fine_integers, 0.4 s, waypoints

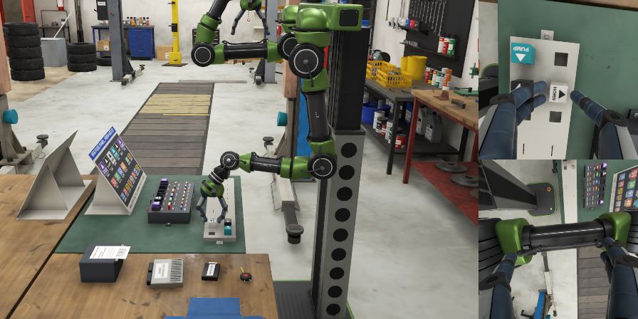R 257 -223 1500, 0 0 -100, 100 0 0, 126, tips 0 -75 146, 12 74 147, -12 74 147. L 409 207 832, 0 21 -98, 100 0 0, 36, tips 0 27 145, 12 -26 147, -12 -26 146. Base. Camera 358 1816 1647, -3 -94 -33, -100 2 2
25740,-22273,150041,-22208,-22207,21,12610,0,-7485,14559,1152,7362,14674,-1151,7362,14674,40850,20677,83162,-21059,-21142,-2212,3572,0,2707,14531,1152,-2570,14678,-1152,-2580,14637,0,0,0

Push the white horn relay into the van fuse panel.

25748,-22274,150039,-22201,-22201,16,12610,0,-7483,14560,1152,7360,14675,-1151,7360,14675,40866,20668,82873,-21180,-21096,-2307,2317,0,1943,14530,1152,-1785,14682,-1151,-1951,14637,-13,-3,-2
